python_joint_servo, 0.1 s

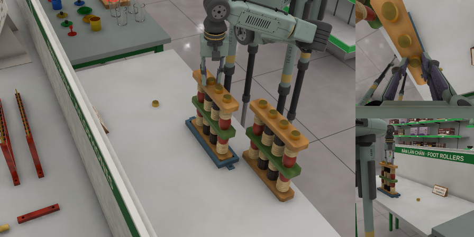R joints -65 110 63 103 -117 -110 97, 645 62 264, -1 -1 -100, 57 -82 0, 33. Torso joints 620. Base. Camera 1620 596 1021, -63 -43 -64, -57 82 0
arm.servo_j([-1.129, 1.913, 1.107, 1.794, -2.044, -1.912, 1.697])
arm.gripper.move(0.033)
torso.move(0.620)
base.move(0.000, 0.000, 0.000)

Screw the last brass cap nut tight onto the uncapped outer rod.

arm.servo_j([-1.123, 1.920, 1.099, 1.777, -2.049, -1.924, 1.701])
